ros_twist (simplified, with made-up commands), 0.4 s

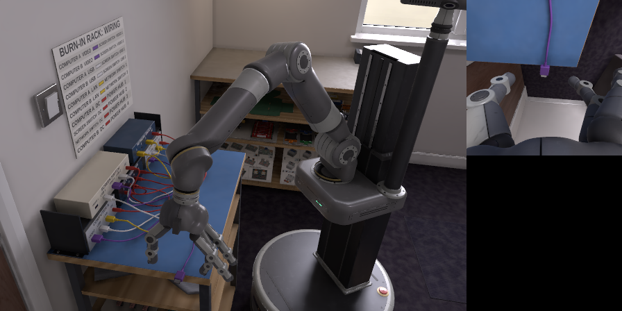R 667 222 53, 15 12 -98, -83 56 -6, 106, tips 0 -70 176, 30 125 157, 0 60 178, -30 125 157. Base. Camera 811 855 756, -34 -78 -52, -92 38 3

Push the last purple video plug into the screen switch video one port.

twist: {linear: {x: -0.010, y: -0.005, z: -0.011}, angular: {x: 0.23, y: -0.28, z: -0.03}}
gripper: {position: 0.076}
thumb: {thumb_x: 0.000, thumb_y: 0.024, thumb_z: 0.000}
index: {index_x: 0.000, index_y: 0.000, index_z: 0.000}
middle: {middle_x: 0.000, middle_y: -0.037, middle_z: 0.000}
ring: {ring_x: 0.000, ring_y: 0.000, ring_z: 0.000}
cmd_vel: {linear: {x: 0.000, y: 0.000}, angular: {z: 0.000}}
